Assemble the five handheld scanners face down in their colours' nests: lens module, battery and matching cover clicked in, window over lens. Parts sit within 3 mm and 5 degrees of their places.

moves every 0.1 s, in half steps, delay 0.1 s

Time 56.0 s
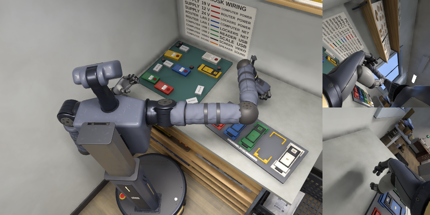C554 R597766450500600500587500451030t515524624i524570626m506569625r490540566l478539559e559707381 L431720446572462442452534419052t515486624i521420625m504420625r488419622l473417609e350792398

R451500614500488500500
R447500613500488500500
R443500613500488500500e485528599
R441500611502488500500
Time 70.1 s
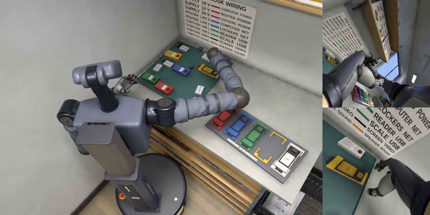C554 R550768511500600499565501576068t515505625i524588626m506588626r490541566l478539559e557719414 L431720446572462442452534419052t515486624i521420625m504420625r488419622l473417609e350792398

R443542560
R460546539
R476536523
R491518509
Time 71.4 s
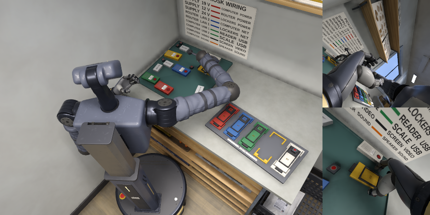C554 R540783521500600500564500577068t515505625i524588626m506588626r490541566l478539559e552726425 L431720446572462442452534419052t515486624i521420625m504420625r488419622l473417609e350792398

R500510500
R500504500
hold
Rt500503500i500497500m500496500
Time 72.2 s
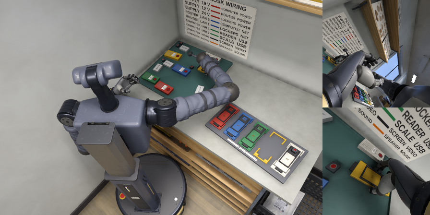C554 R540785521500600500564500577054t515511625i524581626m506580626r490541566l478539559e551727425 L431720446572462442452534419052t515486624i521420625m504420625r488419622l473417609e350792398

Rt501518497i499494499m500492497r500500497l501500498
Rt502532493i498488497m500486495
Rt502535492i499485497m499484495r500500497l501500497
Rt502535491i499481497m499480495r500500497l501500497
Rr500500497
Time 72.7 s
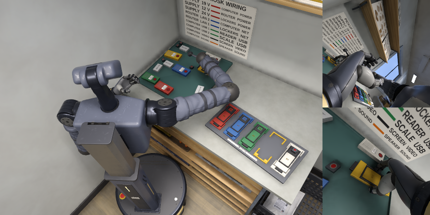C554 R540785521500600500564500577052t516513624i524581625m506580625r490540563l479539557e551727425 L431720446572462442452534419052t515486624i521420625m504420625r488419622l473417609e350792398

Rt502535491r500500497l500500498
Rr500500497l500500498
hold
Ri498482497r500501497l500501498
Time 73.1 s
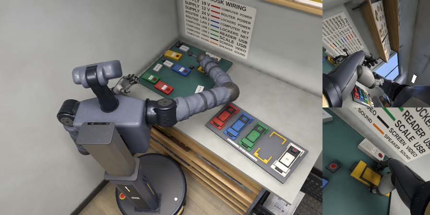C554 R540785521500600500564500577052t515513625i524580625m506580625r490540560l479539554e551727425 L431720446572462442452534419052t515486624i521420625m504420625r488419622l473417609e350792398

hold
R500488500
R500470500r499501498l500501499
R503446494500498500500
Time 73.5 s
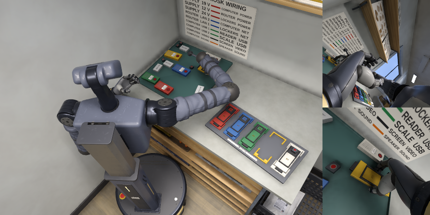C554 R540784521500600500564500577052t515513625i523580625m506580625r490541557l479540552e551726425 L431720446572462442452534419052t515486624i521420625m504420625r488419622l473417609e350792398

R511426483500494500500
R525426467500490500500r500502499l500501499
R540442447500484500500
R553464429500476500500
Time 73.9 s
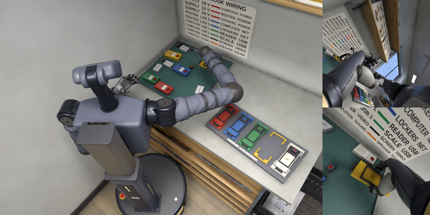C554 R546768514500600500558500582052t515513625i523580625m506580625r490543556l478542551e556720416 L431720446572462442452534419052t515486624i521420625m504420625r488419622l473417609e350792398

R563484414500470500500
R569496405500468500500
R569500401500468500500
R567500401500468502500
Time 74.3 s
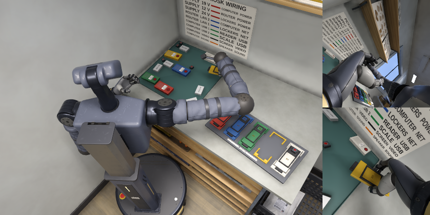C554 R558767497500600500540500592052t515513625i523580625m506580625r490543556l478542551e560714397 L431720446572462442452534419052t515486624i521420625m504420625r488419622l473417609e350792398

R566498399500468502500e493464400
R564498396500468500500e484468405
R560498396500468500500
R556500393498466500500
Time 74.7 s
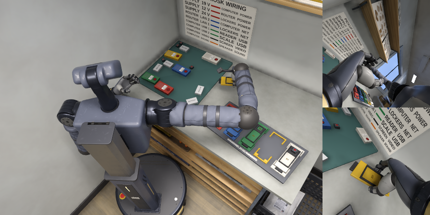C554 R572767474500600500517500599052t515513625i523580625m506580625r490543556l478542551e558706375 L431720446572462442452534419052t515486624i521420625m504420625r488419622l473417609e350792398

R552498393500466500500
R549498390500466500500
R545500389500466500500
R541500389500466500500e479518452
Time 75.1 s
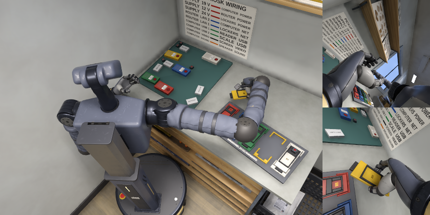C554 R584767450500600500492500600052t515513625i523580625m506580625r490543556l478542551e553702359 L431720446572462442452534419052t515486624i521420625m504420625r488419622l473417609e350792398

R539498387498466500500e480520459
R535498384498466500500t501536491e485520467
R530498383498466502500
R526500382498466502500
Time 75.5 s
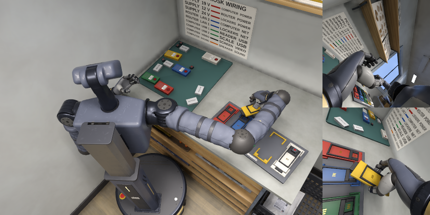C554 R592766422500600501465499594052t515513625i523580625m506580625r490543556l478542551e547707348 L431720446572462442452534419052t515486624i521420625m504420625r488419622l473417609e350791398

R526500382498466500500
R523500384498468500500
R521502384498468500500
R518510391498470500500
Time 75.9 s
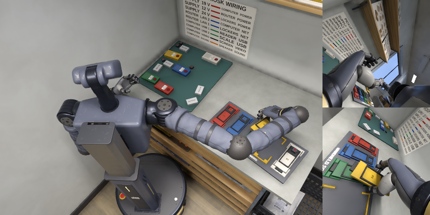C554 R598767396500600501443499582052t514513625i523580625m506580625r490543556l478542551e545709345 L431720446572462442452534419052t515486624i521420625m504420625r488419622l473417609e350791398

R514518409498474500500
R510522433496480499500
R508520459496486499500
R503512478496492501500
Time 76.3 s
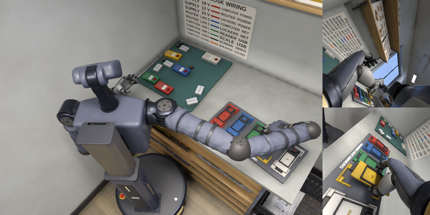C554 R600771381500600501432499573052t514513625i523580625m506580625r490543556l478542551e546711346 L431720446572462442452534419052t515486624i521420625m504420625r488419622l473417609e350791398

R501504492
hold
hold
hold
R498518502
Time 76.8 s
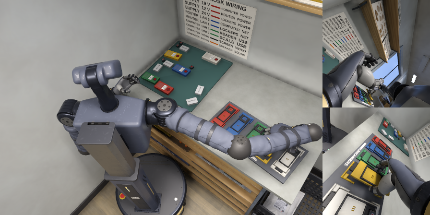C554 R600772380500600500431500572052t514513625i523580625m506580625r490543556l478542551e546711347 L431720446572462442452534419052t515486624i521420625m504420625r488419622l473417609e350791398

R498534500
R500534500
R500526500
R500518500
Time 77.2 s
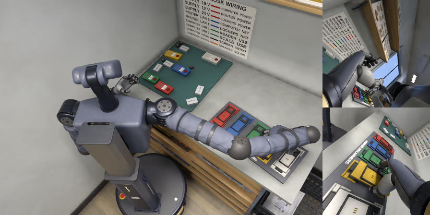C554 R600778380500600500431500572052t514513625i523580625m506580625r490543556l478542551e547714347 L431720446572462442452534419052t515486624i521420625m504420625r488419622l473417609e350791398

R500514500
R498514500500500498500
R500514500
R500508500
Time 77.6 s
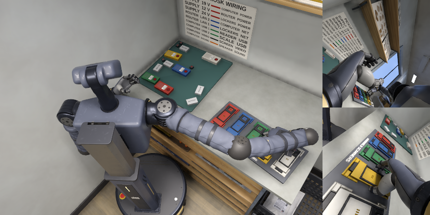C554 R600782380500600500431500572052t514513625i523580625m506580625r490543556l478542551e547715348 L431720446572462442452534419052t515486624i521420625m504420625r488419622l473417609e350791398

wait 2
Rt502527494i499487498m500485496
R500500500t501509499i500496500m500495499
Rt500499500i500501500m500501500
R500498500t500498500i500502500m500502500
Rt500497500i500503500m500503500
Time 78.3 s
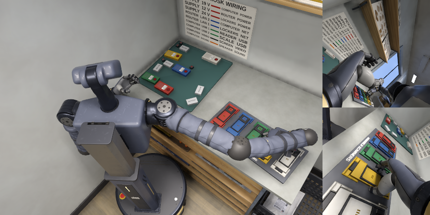C554 R600783380500600500431501572054t515511624i524581625m506580625r490543556l478542551e547716348 L431720446572462442452534419052t515486624i521420625m504420625r488419622l473417609e350791398

Rt500497500i500504500m500504500
Rt500494500i500507500m500507500r500498504l500498504
Rt500496500i500504500m500504500r500499503l500499503
Rt500499500i500501500r500498507l501498506
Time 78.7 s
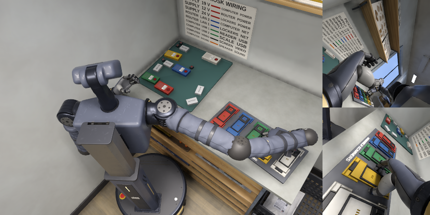C554 R600782380500600500431500572065t515506625i524587625m506587626r490542558l478541553e547716348 L431720446572462442452534419052t515486624i521420625m504420625r488419622l473417609e350791398

Ri500499500r500499504
R500496500l500500503
R500478500r500500502l500500502
R498456502t500504500i500496500m500496500r500499504l500500503e495476491
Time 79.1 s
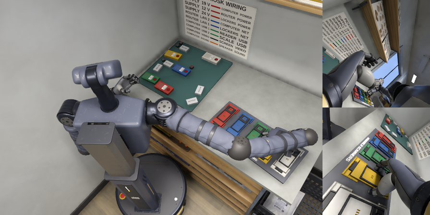C554 R600782380500600500431500572066t515506624i524587625m506587625r490541562l478539557e547716348 L431720446572462442452534419052t515486624i521420625m504420625r488419622l473417609e350791398

R493438507t500512500i500488500m500488500e496468487
R487432518i500488500m500488500e490470486
R478450537t500511500i500488500m500488500e490478486
R467474558t500508500i500495500m500494500e494488489
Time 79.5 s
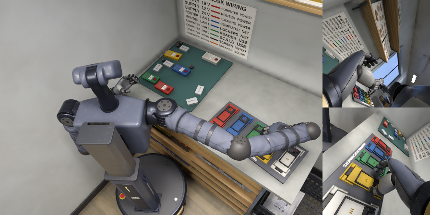C554 R599770382501600500431501572047t515515625i524577626m506578626r490540566l478539560e545710345 L431720446572462442452534419052t515486624i521420625m504420625r488419622l473417609e350792398

R456490578t500502500i500496500m500495500e493492491
R446498593t500503500
R441500600t500503499i500496499m500497499r500500499l501500499
R440498602t501513498i499493499m500493498r500500497l501500498
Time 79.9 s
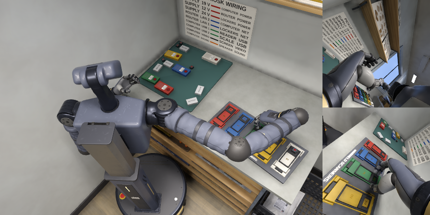C554 R590767398501600499430501572035t515521625i524571625m506571626r490540566l478539560e544707343 L431720446572462442452534419052t515486624i521420625m504420625r488419622l473417609e350792398

R440500602t500501500i500501500m500501500r500501500l501500500
R440502604i500502501m500502501r500500501
R440500604m500504501l500500501
R440498604
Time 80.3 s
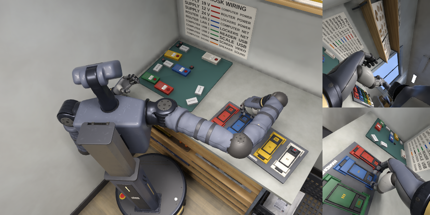C554 R577767420501600499431501572028t515526624i523569625m506569625r490540566l479539559e546707347 L431720446572462442452534419052t515486624i521420625m504420625r488419622l473417609e350792398

R440498602
R440500602
R440500602
R440500602
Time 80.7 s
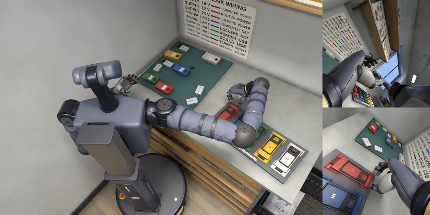C554 R564767443501600499431501572031t515523624i523570626m506570625r490540566l479539560e552707358 L431720446572462442452534419052t515486624i521420625m504420625r488419622l473417609e350792398

R440500602
R440500602
R440500602
R442498605502498500500
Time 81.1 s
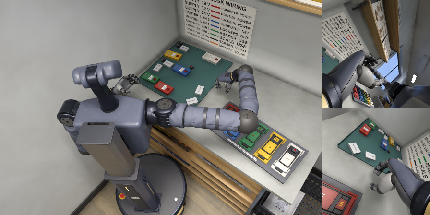C554 R551767466500600499431501572031t515523624i523570626m506570625r490540566l479539560e558709374 L431720446572462442452534419052t515486624i521420625m504420625r488419622l473417609e350792398

R442498603
R440500602
R440500602
R440498602e489508603
